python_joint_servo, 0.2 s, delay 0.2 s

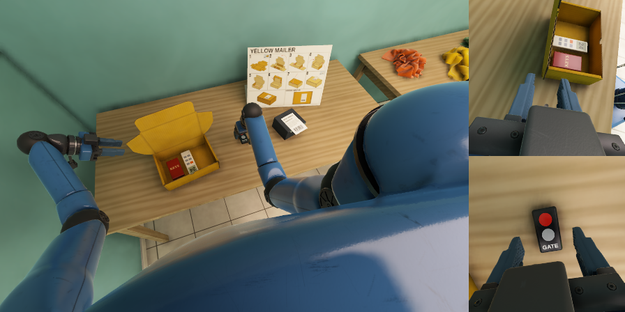R joints 11 13 88 2 -86 -6, 566 -301 53, 26 -2 -97, -8 -100 0, 72. L joints 17 36 67 50 -110 -89, 618 215 200, 2 -74 -67, -100 -4 2, 35. Torso joints 724. Base. Camera 89 -27 831, 43 -20 -88, -42 -91 0
right.servo_j([0.188, 0.226, 1.541, 0.030, -1.509, -0.108])
right.gripper.move(0.072)
left.servo_j([0.300, 0.621, 1.176, 0.869, -1.926, -1.559])
left.gripper.move(0.035)
torso.move(0.724)
base.move(0.000, 0.000, 0.000)

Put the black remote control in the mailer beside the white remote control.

right.servo_j([0.185, 0.249, 1.411, 0.030, -1.403, -0.108])
right.gripper.move(0.052)
